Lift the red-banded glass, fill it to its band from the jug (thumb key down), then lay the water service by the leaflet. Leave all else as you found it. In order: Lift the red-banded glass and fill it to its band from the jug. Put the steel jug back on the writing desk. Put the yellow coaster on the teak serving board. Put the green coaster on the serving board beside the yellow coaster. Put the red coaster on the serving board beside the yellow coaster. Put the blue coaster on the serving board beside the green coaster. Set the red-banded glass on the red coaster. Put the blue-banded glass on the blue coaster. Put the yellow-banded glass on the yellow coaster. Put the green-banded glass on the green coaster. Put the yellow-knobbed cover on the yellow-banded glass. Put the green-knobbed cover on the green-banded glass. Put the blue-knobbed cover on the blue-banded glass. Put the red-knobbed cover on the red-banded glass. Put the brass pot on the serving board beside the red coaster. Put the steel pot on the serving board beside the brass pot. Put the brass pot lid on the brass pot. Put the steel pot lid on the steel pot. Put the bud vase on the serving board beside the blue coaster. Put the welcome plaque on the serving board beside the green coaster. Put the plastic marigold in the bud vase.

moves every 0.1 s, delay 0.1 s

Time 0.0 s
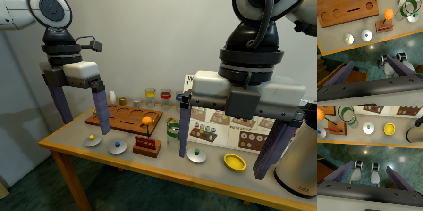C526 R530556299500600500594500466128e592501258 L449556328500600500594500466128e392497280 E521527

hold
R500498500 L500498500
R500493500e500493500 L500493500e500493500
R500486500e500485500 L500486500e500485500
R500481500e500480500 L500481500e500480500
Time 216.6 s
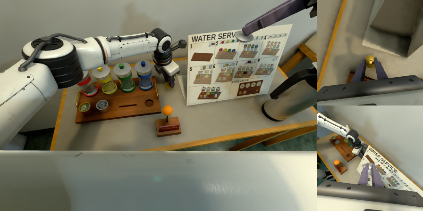C559 R560555345453579540565500576012e634524260 L514635363520597514558500419031e447550304 E500560

L500499500500500500469
hold
L500500500
hold
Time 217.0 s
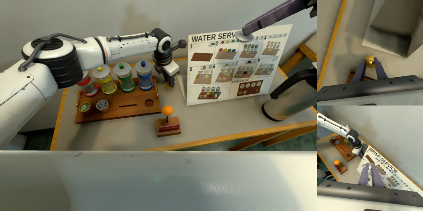C559 R560555345453579540565500576012e634524260 L514635363520597514558500419013e447550304 E500560

hold
hold
L500493499e497492502
L499479498
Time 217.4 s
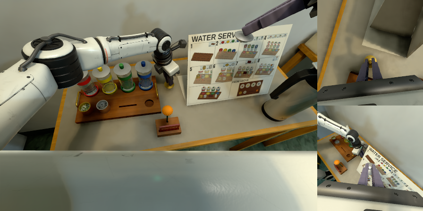C559 R560555345453579540565500576012e634524260 L514633363520597514558500419013e447548304 E500560

L492468491
L483465479
L477467470
L474469466e456475497
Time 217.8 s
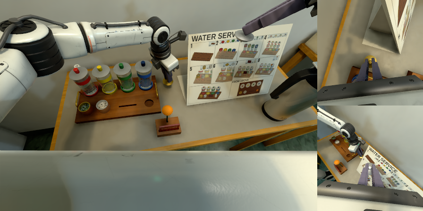C559 R560554345453579540565500576012e634524260 L509620357520597515558501419013e432538305 E500560

R493504499 L469473466
R480511498 L464478467499500501500
R466517497500499500500 L459486471
R457522496500498500500 L454493477
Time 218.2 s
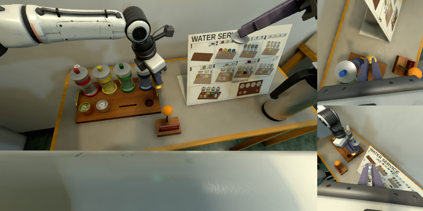C559 R552559344453579540565500576012e632524263 L493609340520597516559502419013e412531300 E500560

R453525495500498500500e489498523 L450499482e455495476
R452525495500498500500 L449504486e456497474
R452524495 L449508488e459503472
R452524495500498500500 L448509489e461505469
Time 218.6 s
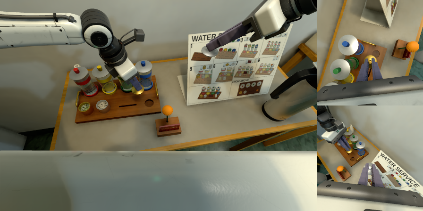C559 R534568342452579538563500578012e626523275 L473609334520597515558501419013e392530289 E500560

R452524495 L448509489e463503466
R452525495501498501500 L449509489e467503465
R452525495501498501500 L449508490e470502463
R452525495500498500500 L449508490e473502463
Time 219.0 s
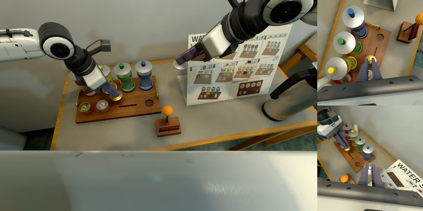C559 R512580339451579537561500579012e613526289 L451613329520597515558501419013e377532272 E500560

R452524496 L449508489
R453524495500499500500 L449509489
R459522496500498501500 L455508491
R468517497 L465505493
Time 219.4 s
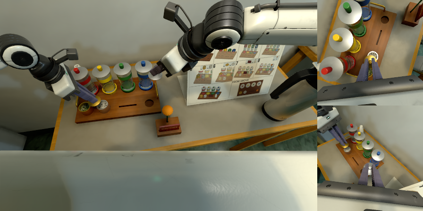C559 R491591337451579536559500581012e597531301 L428617324520597515558501419013e369533255 E500560

R480511498 L479503495
R492504499501500500500 L491502498
hold
hold
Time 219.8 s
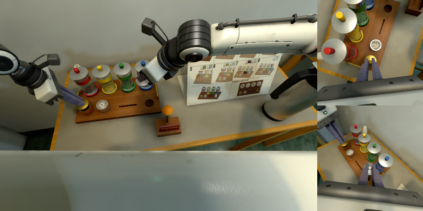C559 R484595336450579536558500581012e592533303 L420618322519597515558501419013e367533251 E500560

R500500501
L501502500
L501507500
L501510500
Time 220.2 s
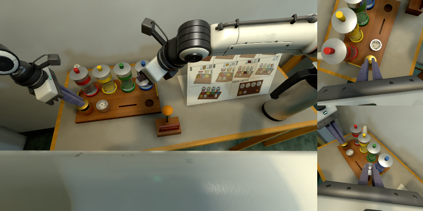C559 R484595336450579536558500581012e591533303 L421620322519597515558501419013e367534252 E500560

L500511500
L500509500
hold
hold
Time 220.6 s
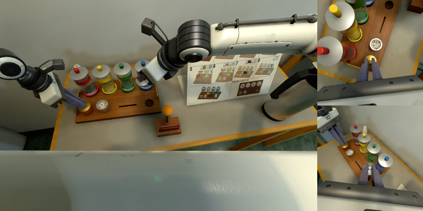C559 R484595336450579536558500581012e591533303 L421623322519597515558501419013e368535253 E500560

L500501500500500500517
hold
hold
hold
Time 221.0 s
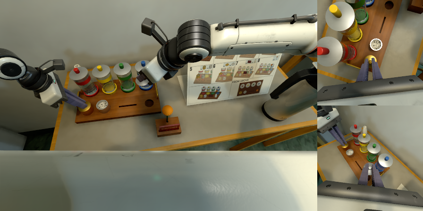C559 R484595336450579536558500581012e591533303 L421623322519597515558501419013e368535253 E500560

hold
hold
R498500499 L499497500
R489505497500498500500 L497486498
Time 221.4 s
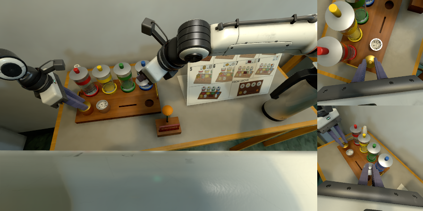C559 R483595336450579536558500581012e591533303 L421623322519597515558501419030e368535252 E500560

R479511495500497500500e482504507 L493474499500500500505
R469515493500496500500e473507509 L484474508500498500500
R462518492500494500500e465510510 L475481520500497500511
R458521491500494500500 L468491531499496500500e502499510
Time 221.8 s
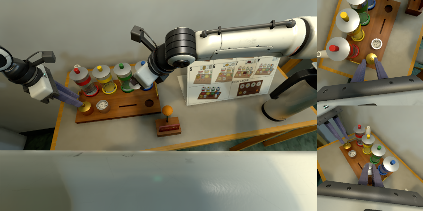C559 R473601333448579533554500584012e580537307 L415614324519597516560501420041e367533250 E500560

R458520491500494500500 L466497537499495500507e506498517
R459519491500494500500 L466498539500494500500e508496521
R459520490500494501500 L467500540500494500505
R459519491500494501500 L473500544501494500500
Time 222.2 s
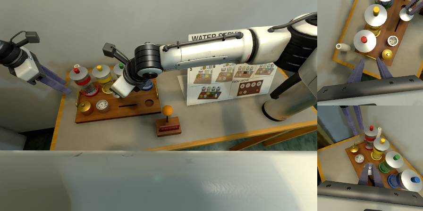C559 R454609329446579527545500589012e562542308 L400612340519597516566499425053e370532259 E500560

R462519491501494500500 L481501547501495501500
R470515493501496500500 L492501549500495501500
R479510495500497501500 L502501549500495501500
R489505498 L508501540501496501500e529502535
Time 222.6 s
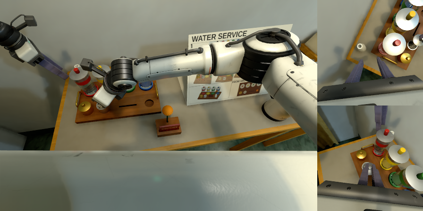C559 R439616325444579524539500592012e550547306 L393612360518597517572499430053e381534278 E500560

L510500528501497501503
L506500515
L502501505
hold
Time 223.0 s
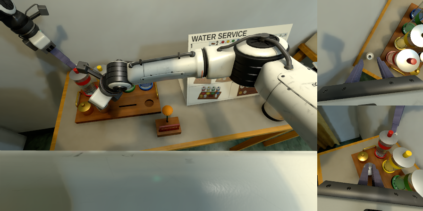C559 R437617325443579523538500593012e549548306 L396612371517597517574499433053e388534285 E500560

hold
hold
hold
R500503499
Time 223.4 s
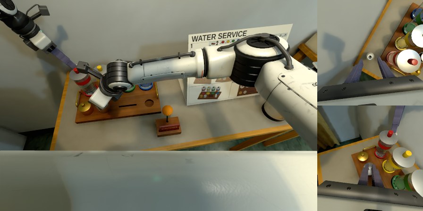C559 R437617325443579523538500593012e549548306 L396612371516597518574500433056e388534285 E500560

R499507498
R499508499
R499508500
R500508500
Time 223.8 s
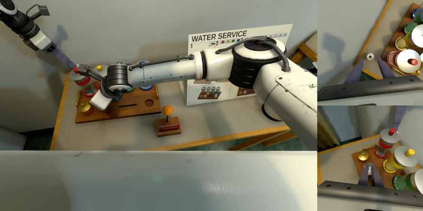C559 R437620324443579523538500593012e549550305 L396612371516597518574500433056e388534284 E500560

R500507500
R500505500
hold
hold
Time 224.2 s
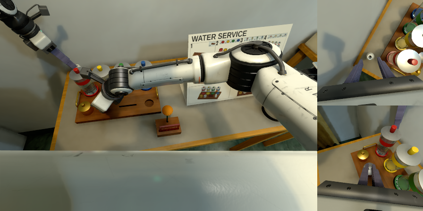C559 R437622325443579523538500593012e548551305 L396612371516597518574500433056e388534285 E500560

L501509501
L503517503
L504521504
L504522504
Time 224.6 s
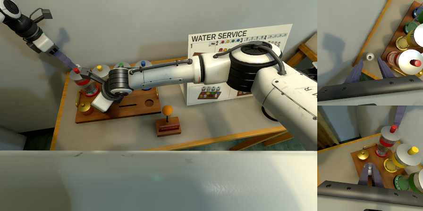C559 R437622324443579523538500593012e548551305 L397617372516597518574500433056e390538286 E500560

L504523504
L503523505
L503521505
L503517503
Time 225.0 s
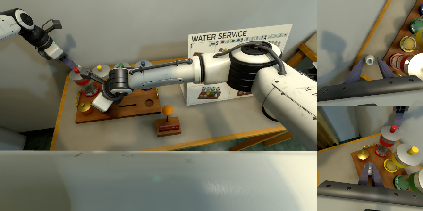C559 R437622324443579523538500593012e548551305 L399628374517597518574500433056e394543289 E500560

L502510502
hold
hold
R500501499500500499517 L499499500500499500460
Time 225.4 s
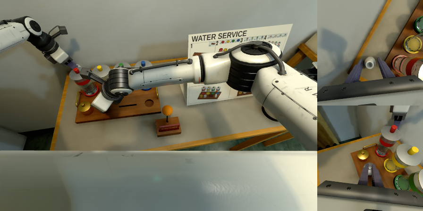C559 R437622324443579523538500593012e548551305 L399631374516597518574500433056e396545290 E500560

L499500500500499500460
L500500500500500500460
L500500500500500500460
L500500500500500500490
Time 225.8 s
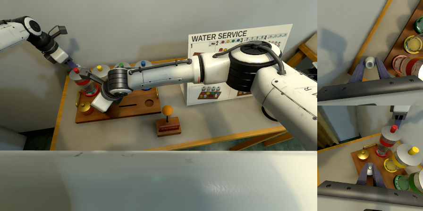C559 R437622324443579523538500593029e548551305 L399630374516597518574500433039e395545290 E500560

L500500500500500500490
R502498500 L500497500500500500490
R508488497e510490504 L501485500
R517477494e519483506 L504470499e489480495
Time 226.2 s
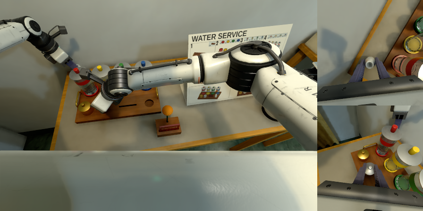C559 R438620324443579523538500593029e550549306 L399628374516597518575500433039e394543289 E500560

R526471492499500499500e526479506 L512458496e486473494
R532470494498500498500e530477505 L520452494e486472493
R540472497497500495500e517486503 L524452492e490475492
R546475500497500493500e535474501 L527453491e493477494
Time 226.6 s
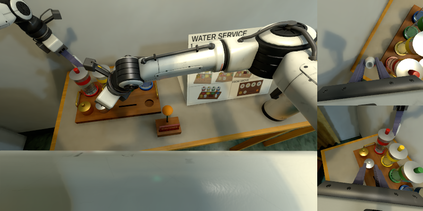C559 R452607322447582522538500592029e562540308 L407607372516597519575501433039e389531285 E500560

R550478501497500493500e537469499 L530455490e496478496
R552480502496500493503e537474495 L532457489e498488498
R553485501495500492500e536481493 L536464485e499483497
R554489502496500491505e535484491 L541471482e500478496
